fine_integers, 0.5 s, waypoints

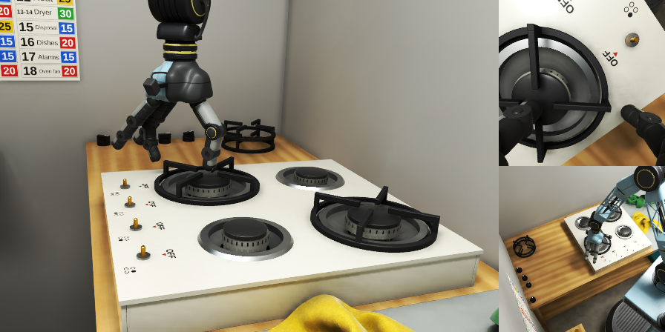R 557 19 110, 0 -2 -100, -43 90 -2, 98, tips 0 -61 176, 30 124 157, 0 59 178, -30 122 160. Camera 110 -737 365, 60 74 -30, 78 -62 4
55699,1929,11025,6880,-30617,256,9764,0,-6145,17562,3034,12441,15709,0,5949,17820,-3034,12187,15956

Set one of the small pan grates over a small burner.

55679,1971,12711,6958,-30673,119,9868,0,-6162,17552,3034,12482,15665,0,5950,17799,-3034,12587,15556
